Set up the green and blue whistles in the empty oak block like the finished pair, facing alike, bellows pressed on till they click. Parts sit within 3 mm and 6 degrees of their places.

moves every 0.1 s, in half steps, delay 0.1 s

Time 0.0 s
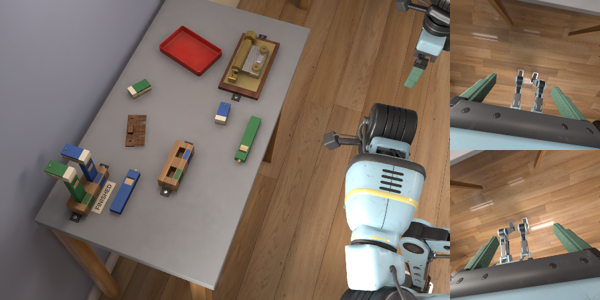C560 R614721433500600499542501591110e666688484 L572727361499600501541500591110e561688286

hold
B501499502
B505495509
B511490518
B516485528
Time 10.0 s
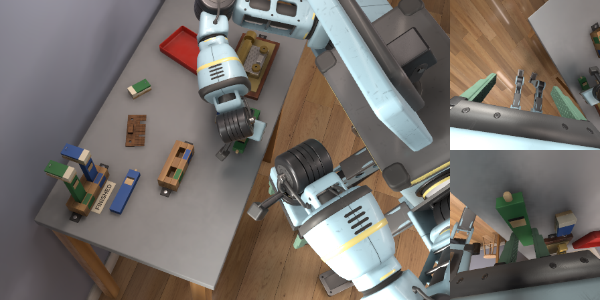C560 R521777428521584550408500539028e499707475 L534727341499600500464500593110e580688281

R490462485477526512500
R486462483476526513500e519472544
R483464480478526514500e517476539
R479466476479528516500e514484534
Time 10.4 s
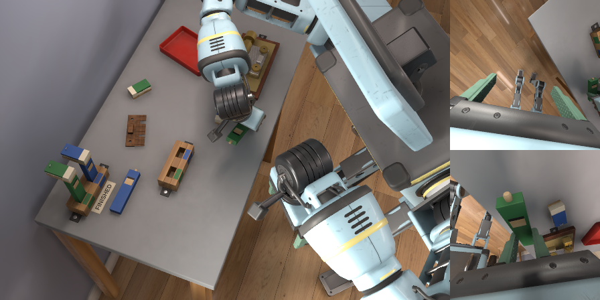C560 R519769426521592533416500554028e501703482 L534727341499600500464500593110e580688281

R476470473479528516500e513486527
R471472472479526519500
R469474472480526520500
R469476472480526520500
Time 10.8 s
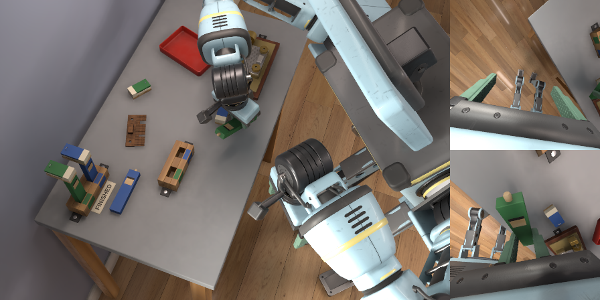C560 R514762420514598514429500570028e504700488 L534727341499600500464500593110e580688281

R466476472482526521500
R464478471485528521500
R463480469486528523500
R462482471486526523500e504482493
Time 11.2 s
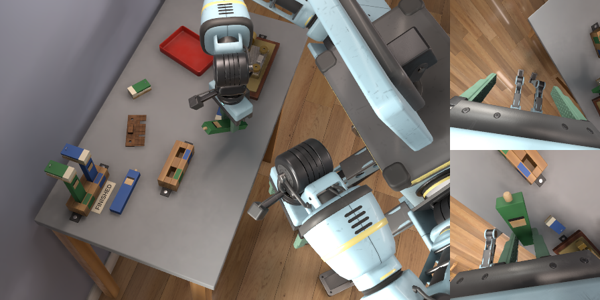C560 R507757414500600500444500583028e506698490 L534727341499600500464500593110e580688281

R462484471487526524500e504478490
R460484472489526526500
R460486472489526526500
R460484472489526526500
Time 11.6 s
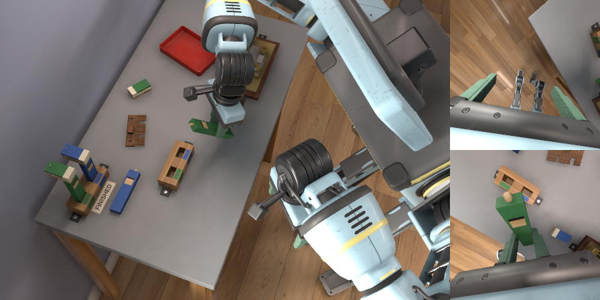C560 R497753407480598492464500593028e506693487 L534727341499600500464500593110e580688281

R460486472492526526500
R460486472493528527500
R460488472496528527500
R460488475497526528500
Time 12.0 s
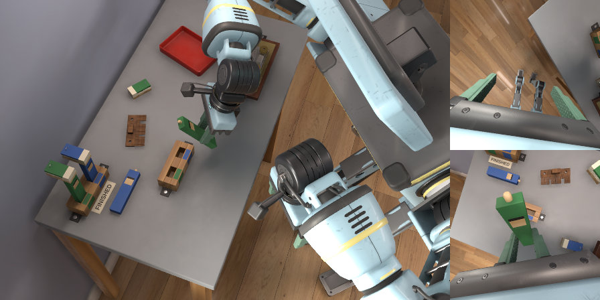C560 R489750401460591492483501599028e505690479 L534727341499600500464500593110e580688281

R459490476497526528500
R460490475499526527500
R460494475502526527500e498484439
R462496476502526527500e501486434
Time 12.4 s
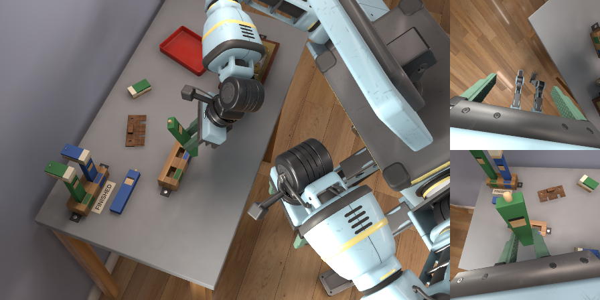C560 R481748396444583500501501600028e504688471 L534727341499600500464500593110e580688281

R463502478503528528500
R466510481503526528500
R474520486504524527500
R482526493506522523500
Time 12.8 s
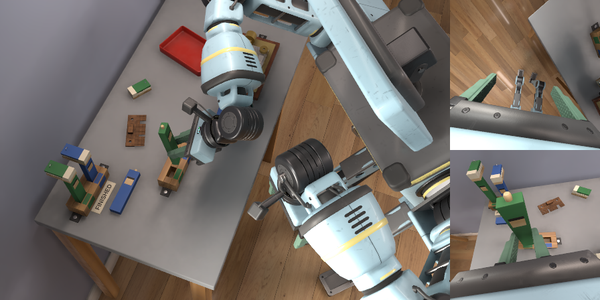C560 R472750391428568516523501597028e504688453 L534727341499600500464500593110e580688281

R490526499504516516500
R497524500503512511500
R499514501
R501506501
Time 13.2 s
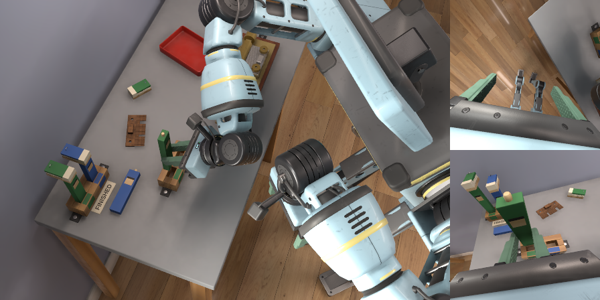C560 R470754390424560526533501594028e504690446 L534727341499600500464500593110e580688281

hold
hold
R504514499500500497500
R506528497
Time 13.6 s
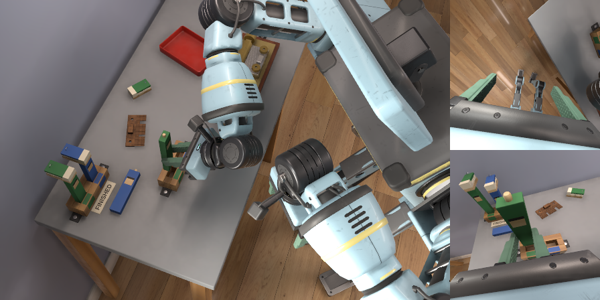C560 R470755391424559527534501594028e504691445 L534727341499600500464500593110e580688281

R504534499500498497500
R501530499
R500524500
R500518500
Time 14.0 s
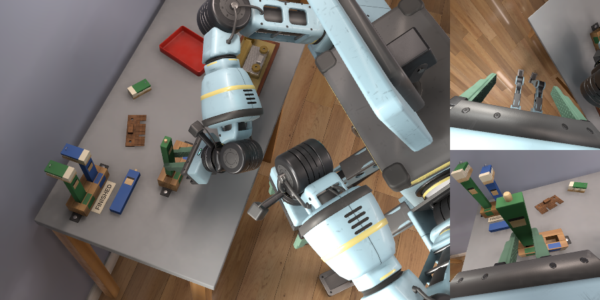C560 R471762390425561526533500594028e502695444 L534727341499600500464500593110e580688281

R500518500
R500524500
R500526500501500501500
R500524500
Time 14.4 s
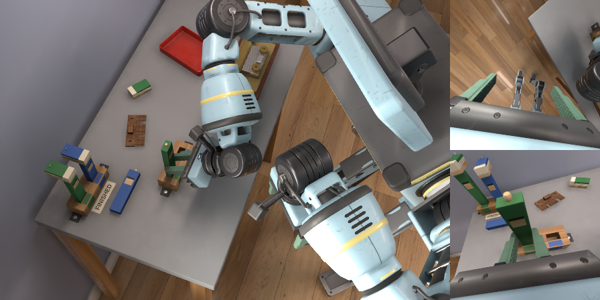C560 R471767390425561526533500594028e502698443 L534727341499600500464500593110e580688281

R500520500500500503500
R499516501
R499508501500500500500
hold
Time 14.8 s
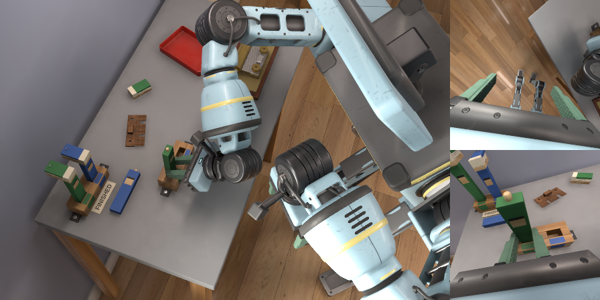C560 R472770390424559526533500594028e501700442 L534727341499600500464500593110e580688281

hold
R497502500500500500514
hold
R500502500
hold
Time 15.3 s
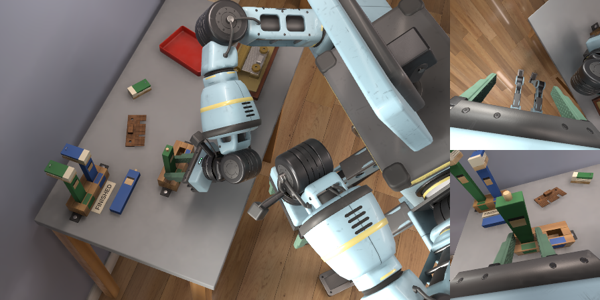C560 R471771390424559526533500594042e501700442 L534727341499600500464500593110e580688281

hold
hold
hold
hold
R520474494
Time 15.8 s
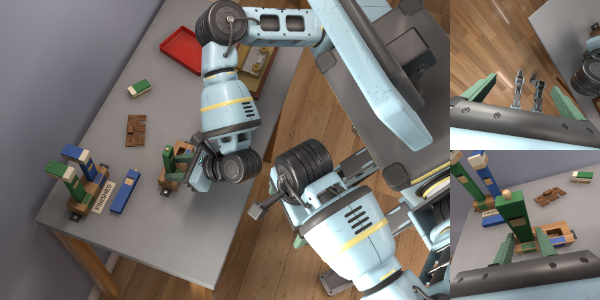C560 R471771390424559526533500594042e501700442 L534727341499600500464500593110e580688281

R538450487500502497500
R544444484497508492500
R535454487494516483514
R524464490490522476500
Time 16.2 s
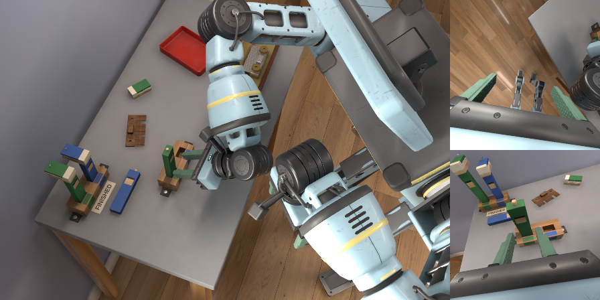C560 R479760388430565529539500592046e503694441 L534727341499600500464500593110e580688281

R517470491488526475500
R514474491487526476500e506484503
R513474490484526476500e511472500
R508470489483526478500e509478503
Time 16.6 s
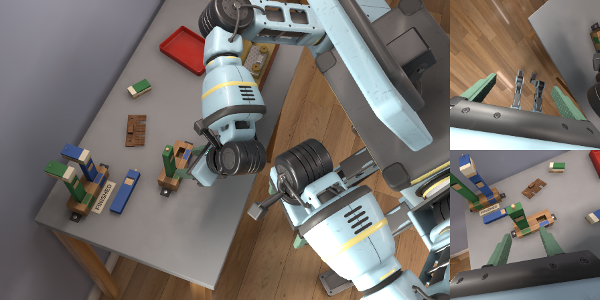C560 R482755386446577534553500585056e504693441 L534727341499600500464500593110e580688281

R506472486483526478500e503492506
R501472487481524476500
R498472487480524478500
R494474489480526480500
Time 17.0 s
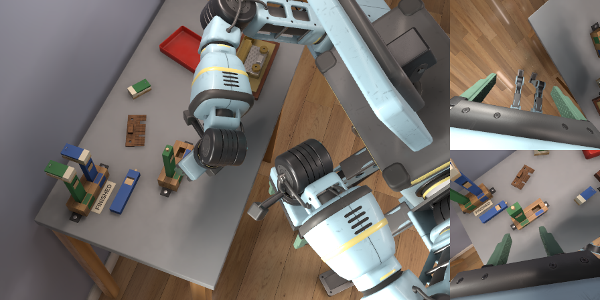C560 R483748383470590530570500571056e505690442 L534727341499600500464500593110e580688281

R491476489479526482500
R484480487477526483500
R479484490477526483500
R473488493477526483500
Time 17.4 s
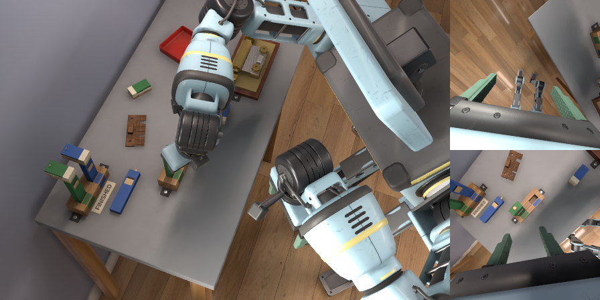C560 R480744381485597521582500558056e504691444 L534727341499600500464500593110e580688281

R472490495476524485500
R472494495473524488500
R470496496474526489500
R467498496474526489500
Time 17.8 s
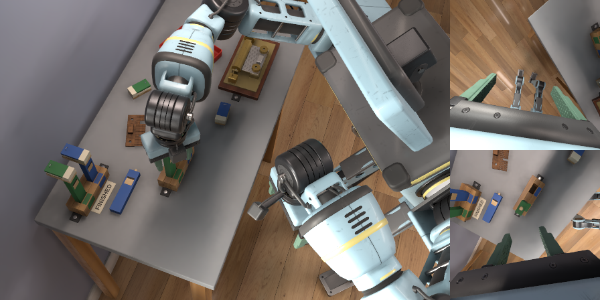C560 R473742380499600502592500539056e501696449 L534727341499600500464500593110e580688281

R469498495473526490500
R467500496472526492500
R467498496472526495500
R466500497472524495500
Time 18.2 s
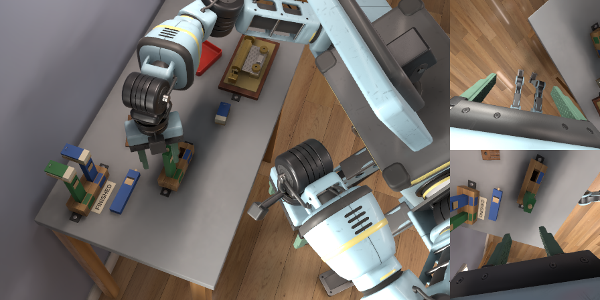C560 R467741379504599484597500522056e500699454 L534727341499600500464500593110e580688281

R465502496472524495500
R463504498472526497500
R465504499472526500500
R466504497472526500500
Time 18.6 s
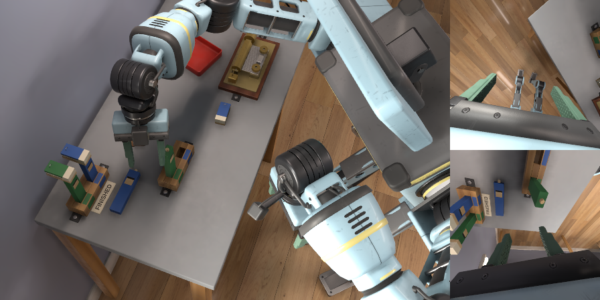C560 R459742378500592461600500501056e498705464 L534727341499600500464500593110e580688281

R466508497472526500500
R463510498472526503500
R465512499470526505500
R467514499472526506500
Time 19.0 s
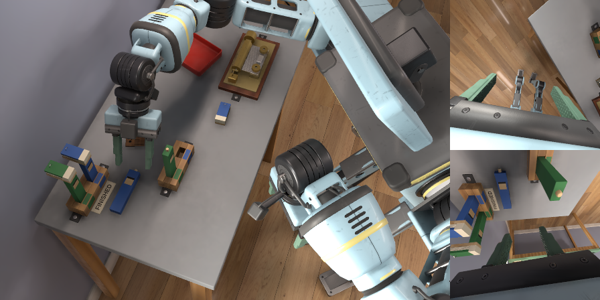C560 R451744378490582443598500482056e498710473 L534727341499600500464500593110e580688281

R466520500475524506500
R462538502479518504500
R458558503484512504500
R466576503492508503500
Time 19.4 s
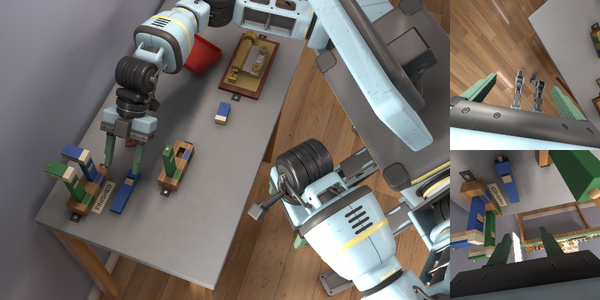C560 R445750378479572434595499469056e498715478 L534727341499600500464500593110e580688281

R477582503
R490572502
R496554499
R499530499
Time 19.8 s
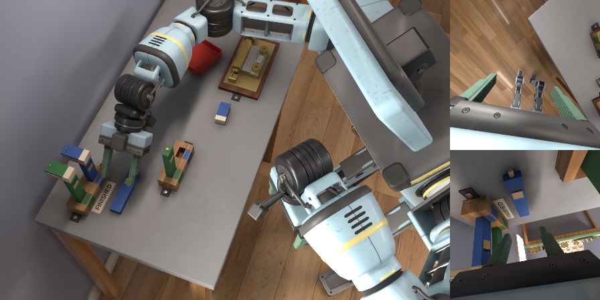C560 R440767378477570433594500467056e498726478 L534727341499600500464500593110e580688281

hold
hold
hold
hold
R501516501
